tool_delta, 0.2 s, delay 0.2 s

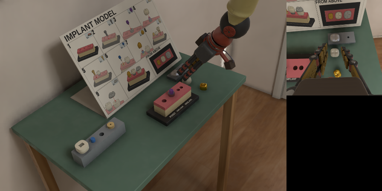R 97 687 956, -43 81 39, 68 0 73, 40. Camera 747, -6 64 77, 100 9 0

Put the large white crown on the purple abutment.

R499500505500501500500
